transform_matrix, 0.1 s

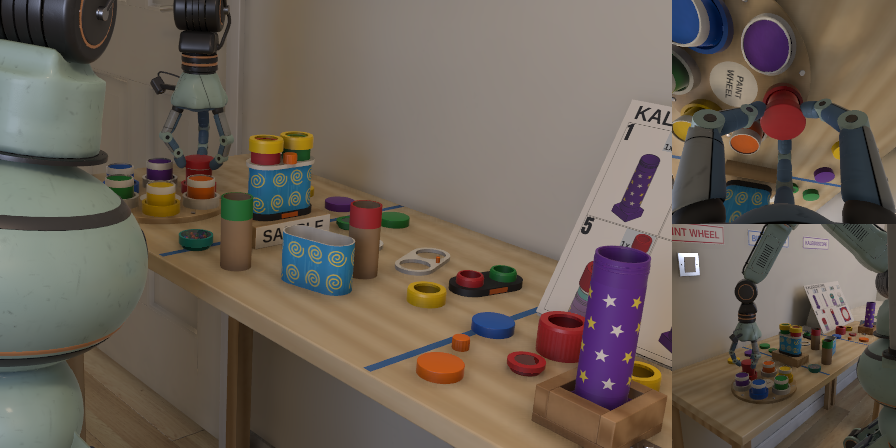R 371 274 68, 1 0 -100, 97 -23 1, 44, tips 0 -31 145, 25 14 145, -26 16 145. Base. Camera -523 -990 451, 66 68 -30, 73 -68 6
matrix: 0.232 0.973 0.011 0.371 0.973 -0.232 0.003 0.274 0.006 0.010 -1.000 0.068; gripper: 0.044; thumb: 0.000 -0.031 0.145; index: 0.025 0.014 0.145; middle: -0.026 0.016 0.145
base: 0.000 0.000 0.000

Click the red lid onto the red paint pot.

matrix: 0.231 0.973 0.011 0.371 0.973 -0.231 0.001 0.274 0.003 0.010 -1.000 0.062; gripper: 0.029; thumb: 0.000 0.001 0.129; index: -0.011 -0.007 0.120; middle: 0.012 -0.007 0.120
